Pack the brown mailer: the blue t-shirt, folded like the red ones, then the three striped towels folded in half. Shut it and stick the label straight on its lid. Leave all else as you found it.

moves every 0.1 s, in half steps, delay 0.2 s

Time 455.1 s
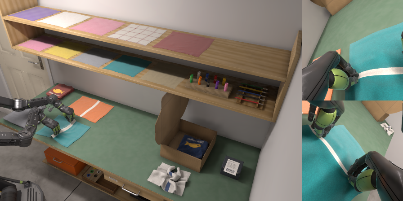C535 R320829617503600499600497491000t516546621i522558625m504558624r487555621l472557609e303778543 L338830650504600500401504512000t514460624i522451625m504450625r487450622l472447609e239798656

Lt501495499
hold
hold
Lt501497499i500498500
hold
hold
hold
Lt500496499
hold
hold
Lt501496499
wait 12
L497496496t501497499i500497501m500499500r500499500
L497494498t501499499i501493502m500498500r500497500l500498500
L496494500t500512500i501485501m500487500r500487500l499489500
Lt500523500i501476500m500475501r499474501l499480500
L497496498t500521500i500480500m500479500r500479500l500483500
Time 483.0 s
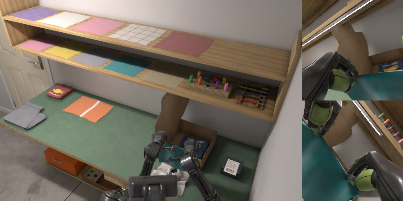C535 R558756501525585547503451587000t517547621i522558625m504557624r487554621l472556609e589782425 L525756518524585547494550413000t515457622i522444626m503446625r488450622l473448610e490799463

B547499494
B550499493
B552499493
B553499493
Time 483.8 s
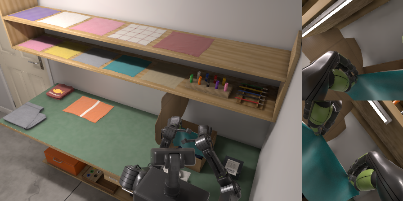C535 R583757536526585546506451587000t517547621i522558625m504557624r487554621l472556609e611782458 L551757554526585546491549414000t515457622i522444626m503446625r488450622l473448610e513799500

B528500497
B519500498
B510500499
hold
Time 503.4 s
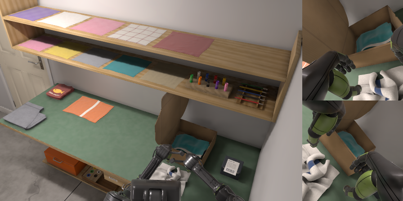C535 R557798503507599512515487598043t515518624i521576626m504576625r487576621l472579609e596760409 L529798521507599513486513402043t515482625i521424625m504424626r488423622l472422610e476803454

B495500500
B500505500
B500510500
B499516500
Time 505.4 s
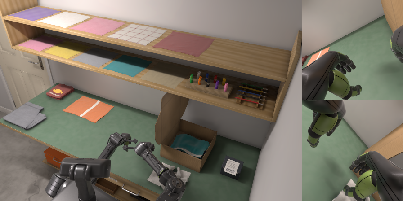C535 R487798534507599512516487598043t515518624i521576626m504576625r487576621l472579609e523760443 L459798552506599512486513402043t515482625i521424625m504424626r488423622l472422610e403803488

B494563500
B494561500
B494560500
B495557500
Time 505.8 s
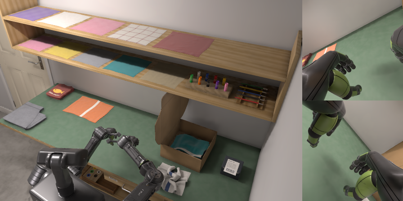C535 R462798547507599512516487598043t515518624i521576626m504576625r487576621l472579609e498760455 L434798565507599512486513402043t515482625i521424625m504424626r488423622l472422610e378803500

B495554500
B495550500
B496547500
B496543500
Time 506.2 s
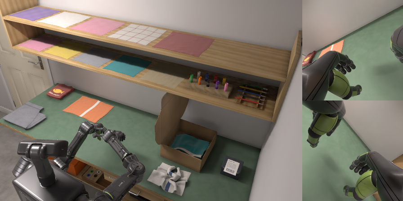C535 R441798559507599512516487598043t515518624i521576626m504576625r487576621l472579609e477760466 L412798576507599512486513402043t515482625i521424625m504424626r488423622l472422610e357803511

B496538500
B497533500
B498528500
B498522500
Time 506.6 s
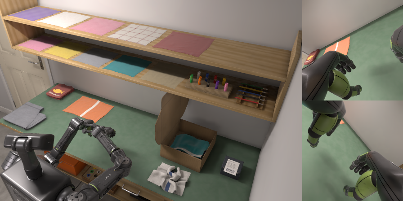C535 R425798567507599512516487598043t515518624i521576626m504576625r487576621l472579609e462760474 L396798584507599512486513402043t515482625i521424625m504424626r488423622l472422610e342803519

B498516500
B499511500
B499506500
B500503499
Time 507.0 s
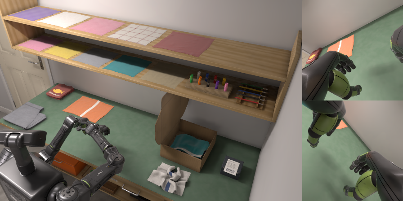C535 R417798571507599512516487598043t515518624i521576626m504576625r487576621l472579609e455760477 L388798588507599512486513402043t515482625i521424625m504424626r488423622l472422610e335803523

B499504498
B499509496
B498514493
B497519491
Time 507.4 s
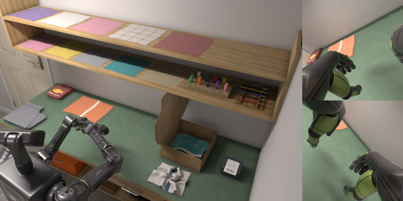C535 R416798571507599512516487598043t515518624i521576626m504576625r487576621l472579609e453760478 L388798589506599512485513402043t515482625i521424625m504424626r488423622l472422610e333803524

B496524489
B496528487
B496532486
B495536484
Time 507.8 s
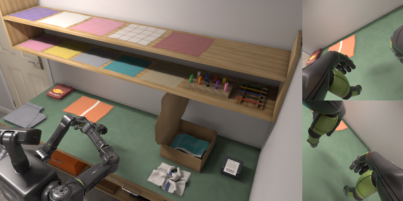C535 R412798573507599512519487597043t515518624i521576626m504576625r487576621l472579609e446760479 L384798592507599512483513402043t515482625i521424625m504424626r488423622l472422610e327803529

B495539482
B495543480
B494547479
B493550477
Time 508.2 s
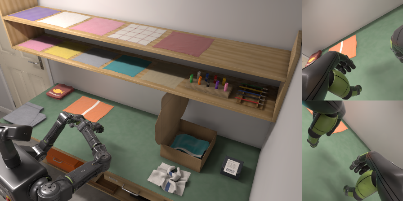C535 R404798578508599512524487596043t515518624i521576626m504576625r487576621l472579609e433760482 L377798598507599512478513403043t515482625i521424625m504424626r488423622l472422610e317803538

B493553476
B493556475
B493558474
B493560472
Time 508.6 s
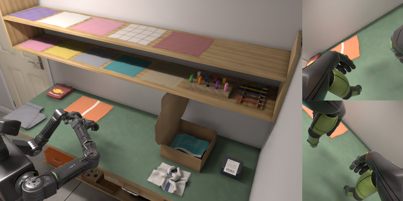C535 R394798584509599511531487594043t515518624i521576626m504576625r487576621l472579609e415760487 L369798606508599511471513405043t515482625i521424625m504424626r488423622l472422610e304803551

B493562471
B492563471
B492565471
B492566470
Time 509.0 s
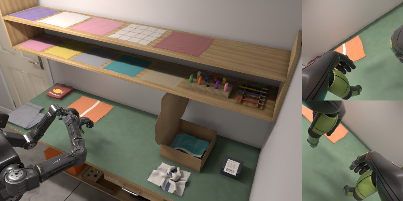C535 R383798593510599510539487591043t515518624i521576626m504576625r487576621l472579609e396760494 L360798617509599511463513408043t515482625i521424625m504424626r488423622l472422610e291803568

B492565470
B492566470
B492566470
B492565470
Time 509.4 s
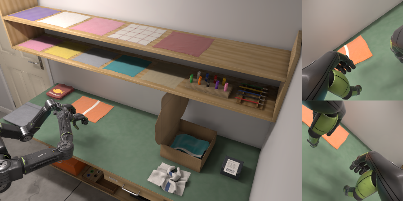C535 R372798604511599509547487587043t515518624i521576626m504576625r487576621l472579609e376760504 L350798629510599510455513412043t515482625i521424625m504424626r488423622l472422610e277803587

B492565470
B492564471
B492562472
B493561472
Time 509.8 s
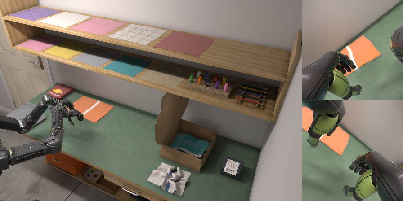C535 R362798615511599508554487583043t515518624i521576626m504576625r487576621l472579609e357760515 L343798643511599509447513416043t515482625i521424625m504424626r488423622l472422610e266803607

B493559473
B493556474
B493553476
B494550477
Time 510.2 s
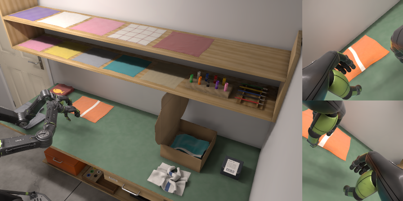C535 R353798626512599507561487578043t515518624i521576626m504576625r487576621l472579609e340760527 L337798655512599508440513421043t515482625i521424625m504424626r488423622l472422610e258803625

B494547479
B494544480
B494541481
B495536483
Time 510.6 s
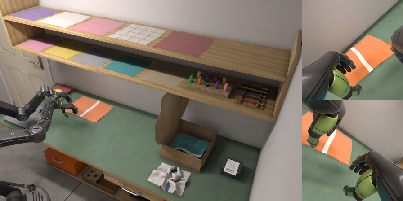C535 R347798636512599506566487574043t515518624i521576626m504576625r487576621l472579609e328760537 L333798666512599507435513425043t515482625i521424625m504424626r488423622l472422610e252803641

B496533485
B496528487
B496524489
B497520491
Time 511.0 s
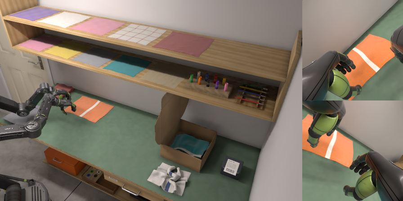C535 R343798643513599506570487570043t515518624i521576626m504576625r487576621l472579609e320760545 L330798674513599506431513428043t515482625i521424625m504424626r488423622l472422610e249803652

B498515493
B499510495
B499506497
hold
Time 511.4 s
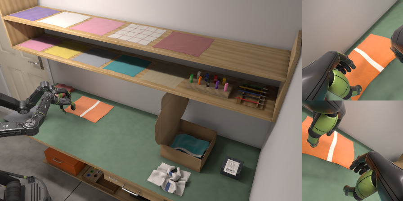C535 R341798647513599505572487569043t515518624i521576626m504576625r487576621l472579609e316760549 L329798678513599506430513430043t515482625i521424625m504424626r488423622l472422610e247803658

hold
hold
hold
hold
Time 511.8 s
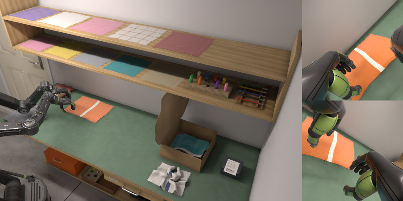C535 R341798647513599506572487568043t515518624i521576626m504576625r487576621l472579609e315760549 L329798678513599506429513430043t515482625i521424625m504424626r488423622l472422610e247803658

R499498493t500499500i500501500m500501500r500501500l500501500 L503498499500504500500t500501500m500499500r500499500l500499499
R503498486500502500500t500498500i500502500m500502500r500503500l500502500 L510498499500508500500t500503500i500498500m500498500r500498500l500498499
R510498474502504501500 L519500499502512501500
R513498464502506501500t500496500i500503500m500503500r500504500l500503500 L525504500501518503500t501504500i500496500m500497500r500497500l500496500
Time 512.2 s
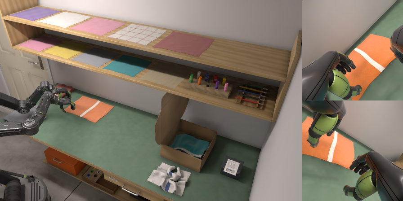C535 R341798646513599505572487568044t515517624i521576626m504577625r487577621l472579609e316760548 L330798679513599505428513432044t514482625i521424625m504423626r488423622l472421609e247803658

R515500456501506503500l500503500 L532508500501524503500
R515500453501506503500t500496500i500504500m500504500r500504500l500504500 L535512503501528503500t500503500i500496500m500496500r500496500l500497500
R514502450501506503500 L535518503501530503500l500498500
R514504450501508503500t500496500i500504500m500504500r500504500l501503500 L533520502502528501500t500504500i500497500m500496500r500496500l500498500
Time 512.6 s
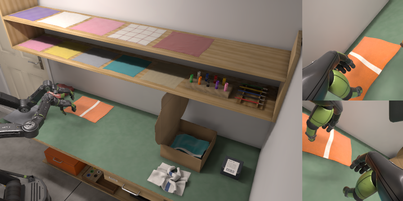C535 R345798639512599506575487565051t515514624i521579626m504580625r487581621l472583609e318761541 L336800679511599504418511443051t515486625i521420625m504420626r488420622l472417609e249800660

R514504450501508503500l500503500 L531522501502528501500t500503500
R514502450499508502500t500496500i500504500m500504500r500504500l500504500e506498460 L529528502501530503500t500504500i500496500m500497500r500496500l501499501
R513504452499506502500t500497500 L524530502501530503500
R511504451501506503500t500496500i500504500m501504500r500504500l500503500 L521532503501528503500t500504500i500496500m500496500r500496500l501498500
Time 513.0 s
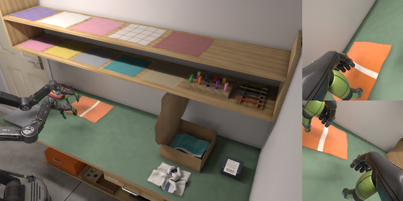C535 R348799629510599506579488561059t515510624i521584626m503584625r487585621l473587609e319762532 L343806680509600502408509463058t515490625i521417625m504416626r488416622l472415609e251797663

R510506453501508503500 L521534503501528503500r500498500l500498500
R510506453502508501500t500497500i500503500m500503500l500502499 L520536502500528500500t500504500i500497500m500496500r500497500l499494499
R508508452502508501500m500502500 L515538502500528500500
R508508452499508502500 L512540502501528503500
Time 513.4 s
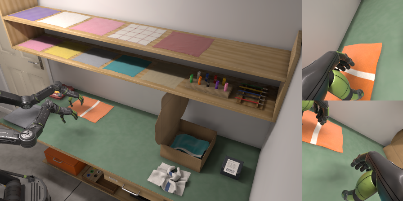C535 R351801619509599506582489556066t515506624i521588626m504588625r487589621l472591609e320763523 L348813682506600501402506484066t515494625i521413625m504412626r488412622l473412609e252795664

R507512454499508502500l500501500 L512542502501524503500
R507516454499508502500 L511548501502520501500
R505516457499508502500e498500471 L506552501500516500500
R502512464499508502500 L504546500500512500500
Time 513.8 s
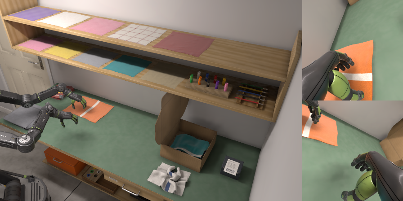C535 R353804609509599505585490551069t515505624i521589626m504589625r487589621l472592608e319765515 L351823683504600500400504503070t515496625i522411625m504411626r488410622l472410609e255792664

R500508475 L502534501500508500500
R500504484499502502500 L500520500500506500500
R499502493
hold
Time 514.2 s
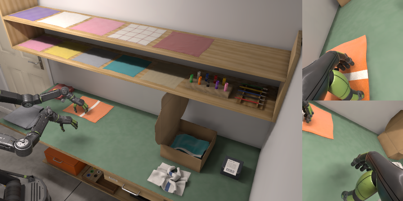C535 R354807602508600505588491547069t515505624i521589626m504589625r487589621l472592608e318765510 L353832683504600499401504511070t515496625i522411625m504411626r488410622l472410609e256791664

R498498499
L497498498
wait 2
L497498501
hold
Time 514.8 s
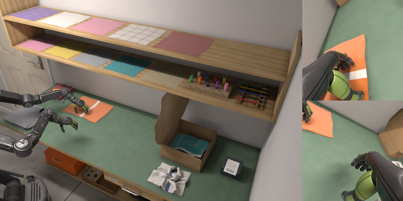C535 R354807602507600504588492547069t515505624i521589626m504589625r487589621l472592608e318765510 L353833683504600499401504512070t515496625i522411625m504411626r488410622l472410609e256792664

L497496501
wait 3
L497500498
L498504499502500501500
L498508499501500503500
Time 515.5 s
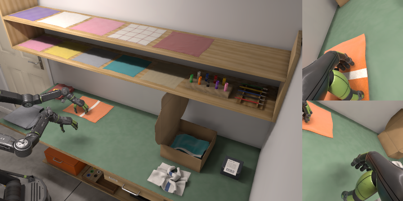C535 R354807602507600504588492547069t515505624i521589626m504589625r487589621l472592608e318765510 L352833683504600499401504512070t515496625i522411625m504411626r488410622l472410609e256792664

L500510500
L500508500
L498504499502500501500
L494506494
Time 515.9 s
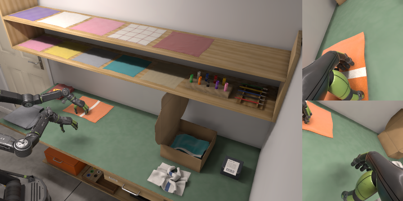C535 R354807602507600504588492547069t515505624i521589626m504589625r487589621l472592608e318765510 L353835684502600499401503512071t515497625i522411625m504411626r488410622l472410609e257791663

L491504488t500499500
L485504478
R497498501 L479504468
L475502459497500501500m501500499
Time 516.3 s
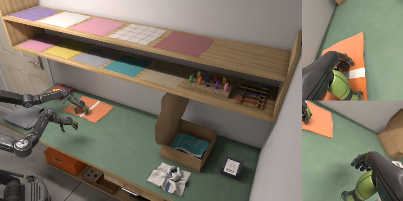C535 R355807602507600504588492547069t515505624i521589626m504589625r487589621l472592608e318765510 L352835682502600501401502512069t511495624i521411625m504410626r488410622l472410609e256793663

L472502452t506501500
L472502452t507502500
L472502452t506502500
L473500453t501501500
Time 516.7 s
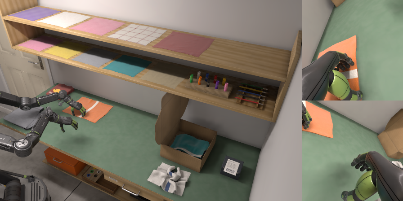C535 R354807602507600504588492547069t515505624i521589626m504589625r487589621l472592608e318765510 L347836673502600500401502512070t516495624i521411625m504410625r488410622l472410609e250800661

L475498454t498500500m500501501
L476498457
L474496456
L474496456
